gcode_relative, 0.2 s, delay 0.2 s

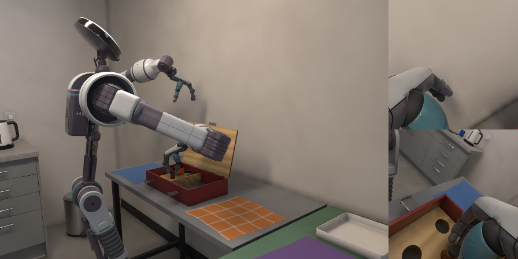R 398 37 926, 0 2 -100, -44 90 1, 31, tips 22 32 153, 30 84 154, 6 84 155. L 608 277 1306, 0 0 -100, -99 -12 0, 119, tips 22 14 152, 30 -130 154, 6 -130 154. Base. Camera -338 -1608 1493, 47 87 -18, 88 -48 -3

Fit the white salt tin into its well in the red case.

T1 G91 G1 X9.0 Y-43.6 Z17.5 A0.1 B2.2 C-5.7 S34.1
T1 M100 (thumb) 0.0 -1.0 0.0
T1 M100 (index) 0.0 1.1 0.0
